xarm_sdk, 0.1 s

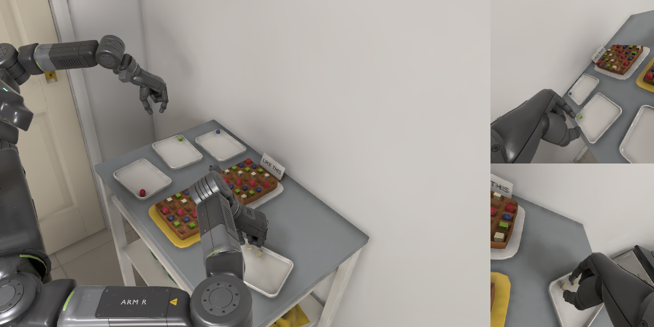R 535 -157 43, 0 0 -100, 90 -43 0, 8, tips 15 30 125, 15 63 125, 7 43 74, -10 40 66, -21 39 60. L 491 338 175, 0 0 -100, -98 17 0, 9, tips 15 -30 125, 15 -64 126, 7 -44 74, -10 -40 66, -21 -39 60. Base. Camera 145 -672 827, 44 63 -63, 85 -53 6
right.set_servo_cartesian([534.9, -157.2, 43.3, -179.7, -0.1, 64.8])
right.set_gripper_position(74)
right.move_thumb(14.7, 30.0, 124.8)
right.move_index(15.2, 63.2, 125.0)
right.move_middle(6.5, 43.4, 73.9)
right.move_ring(-10.1, 40.4, 65.8)
right.move_little(-21.0, 39.3, 59.8)
left.set_servo_cartesian([491.1, 337.8, 174.9, -179.8, 0.3, -99.9])
left.set_gripper_position(76)
left.move_thumb(14.7, -30.1, 124.9)
left.move_index(15.2, -63.8, 125.8)
left.move_middle(6.5, -43.7, 74.2)
left.move_ring(-10.1, -39.9, 65.8)
left.move_little(-21.3, -39.3, 59.8)
base.move(0.0, 0.0, 0.0)

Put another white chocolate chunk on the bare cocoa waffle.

right.set_servo_cartesian([537.3, -161.3, 41.0, -180.1, 0.0, 63.5])
right.move_thumb(14.8, 29.7, 124.9)
right.move_index(15.0, 63.3, 125.0)
right.move_middle(6.5, 43.3, 73.9)
right.move_ring(-10.4, 40.5, 65.0)
right.move_little(-20.7, 39.3, 60.0)
left.set_servo_cartesian([490.9, 338.2, 175.0, -179.8, 0.3, -99.9])
left.move_thumb(14.7, -29.9, 124.9)
left.move_index(15.0, -63.6, 125.8)
left.move_middle(6.4, -43.8, 73.7)
left.move_ring(-10.2, -39.9, 65.8)
left.move_little(-21.0, -39.3, 60.0)
base.move(-0.1, -0.1, 0.0)
